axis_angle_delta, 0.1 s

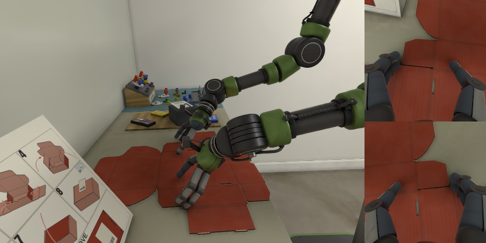R 670 -120 23, 64 3 -77, 3 -100 -1, 101, tips 0 -59 146, 12 58 147, -12 61 146. L 655 140 23, 64 4 -76, 8 -100 1, 101, tips 0 59 146, 12 -58 147, -12 -61 146. Base. Camera 622 648 399, 4 -93 -35, -100 -2 -6

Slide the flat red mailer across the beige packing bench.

right position: -3.8 -0.3 -0.2; rotation: 0.56 -0.09 -0.82 1.2; gripper: 9.9; thumb: 0.0 -0.1 0.0; index: 0.0 0.0 0.0; middle: 0.0 -0.5 0.1
left position: -3.4 -0.4 -0.2; rotation: -0.56 0.17 -0.81 1.2; gripper: 10.0; thumb: 0.0 0.0 0.0; index: 0.0 0.0 0.0; middle: 0.0 0.5 0.1
base: 0.0 0.0 0.0
